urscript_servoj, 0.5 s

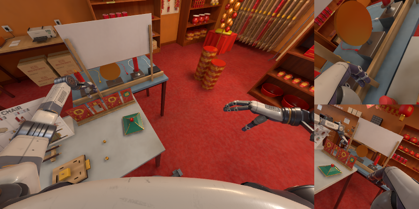R joints -30 54 42 117 117 -72 -42, 370 -351 1118, 10 47 -88, 64 64 42, 96, tips 15 -12 123, 21 106 124, 4 106 125, -13 107 122, -28 104 102. L joints 47 42 -27 50 57 -55 -16, 690 490 951, 0 -1 -100, -100 6 0, 52, tips 15 -13 124, 23 -81 125, 6 -80 125, -10 -40 66, -22 -39 59. Torso joints 819. Base. Head 0 51. Camera 126 0 1525, 63 0 -78, 0 -100 0
servoj([-0.5195, 0.9366, 0.7301, 2.0474, 2.0367, -1.2527, -0.7311]) # right
rq_move(0) # right
set_thumb([0.015, -0.012, 0.123]) # right
set_index([0.021, 0.106, 0.124]) # right
set_middle([0.004, 0.106, 0.125]) # right
set_ring([-0.013, 0.107, 0.122]) # right
set_little([-0.028, 0.104, 0.102]) # right
servoj([0.8253, 0.7245, -0.4768, 0.8657, 0.9972, -0.9590, -0.2756]) # left
rq_move(117) # left
set_thumb([0.015, -0.013, 0.124]) # left
set_index([0.023, -0.081, 0.125]) # left
set_middle([0.006, -0.080, 0.125]) # left
set_ring([-0.010, -0.040, 0.066]) # left
set_little([-0.022, -0.039, 0.059]) # left
set_torso([0.819])
set_base([0.000, 0.000, 0.0000])
set_head([0.0014, 0.8947])

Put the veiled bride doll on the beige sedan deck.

servoj([-0.5198, 0.9357, 0.7307, 2.0480, 2.0369, -1.2527, -0.7309]) # right
servoj([0.8075, 0.6671, -0.4698, 0.7418, 1.0105, -0.8591, -0.3645]) # left
rq_move(118) # left
set_thumb([0.015, -0.014, 0.125]) # left
set_little([-0.021, -0.039, 0.060]) # left
set_base([0.000, 0.000, -0.0001])
